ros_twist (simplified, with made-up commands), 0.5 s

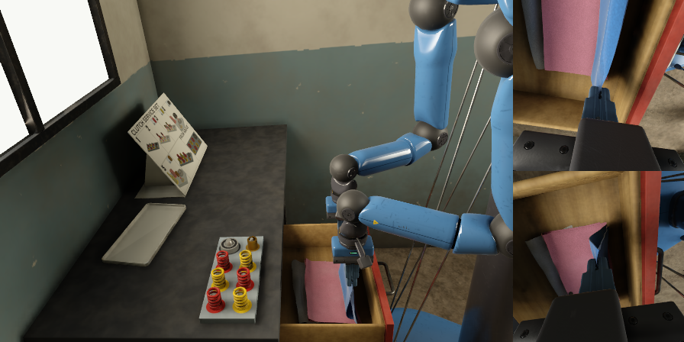R 311 -65 797, 0 0 -100, -100 -1 0, 2. L 309 117 797, 0 0 -100, -100 -1 0, 2. Base. Camera 413 893 1545, 12 -87 -48, -99 -9 -9

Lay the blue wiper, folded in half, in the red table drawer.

right_twist: {linear: {x: 0.056, y: 0.001, z: -0.039}, angular: {x: 0.00, y: 0.00, z: 0.00}}
right_gripper: {position: 0.000}
left_twist: {linear: {x: 0.057, y: 0.000, z: -0.038}, angular: {x: 0.00, y: 0.00, z: 0.00}}
left_gripper: {position: 0.000}
cmd_vel: {linear: {x: 0.000, y: 0.000}, angular: {z: 0.000}}
